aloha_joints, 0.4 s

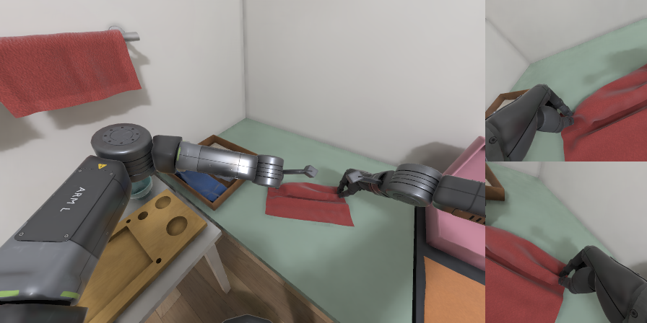R joints 112 57 -115 108 57 -44 69, 571 -232 804, 5 15 -99, 100 5 6, 0, tips 16 40 125, 20 51 126, 7 45 63, -10 43 56, -22 42 51. L joints 105 18 -106 99 47 -68 100, 573 -14 808, 10 -14 -99, -99 -5 -9, 0, tips 15 -37 126, 19 -51 126, 7 -45 63, -10 -43 56, -22 -41 51. Torso joints 175. Base. Head 12 32. Camera 171 17 1263, 73 17 -66, 20 -98 -4
[1.825, 0.320, -1.843, 1.730, 0.824, -1.187, 1.749, 0.00, 0.015, -0.037, 0.126, 0.019, -0.051, 0.126, 0.007, -0.045, 0.063, -0.010, -0.043, 0.056, -0.022, -0.041, 0.051, 1.948, 0.990, -2.010, 1.885, 0.992, -0.768, 1.196, 0.00, 0.016, 0.040, 0.125, 0.020, 0.051, 0.126, 0.007, 0.045, 0.063, -0.010, 0.043, 0.056, -0.022, 0.042, 0.051, 0.175, 0.000, 0.000, 0.000, 0.202, 0.550]

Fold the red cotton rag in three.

[1.821, 0.315, -1.841, 1.713, 0.835, -1.179, 1.737, 0.00, 0.016, -0.056, 0.120, 0.019, -0.036, 0.120, 0.007, -0.045, 0.062, -0.010, -0.043, 0.056, -0.021, -0.041, 0.051, 1.945, 0.977, -2.009, 1.860, 1.013, -0.762, 1.179, 0.00, 0.016, 0.055, 0.120, 0.019, 0.037, 0.120, 0.007, 0.045, 0.063, -0.011, 0.042, 0.056, -0.021, 0.041, 0.051, 0.175, 0.000, 0.000, 0.000, 0.202, 0.550]
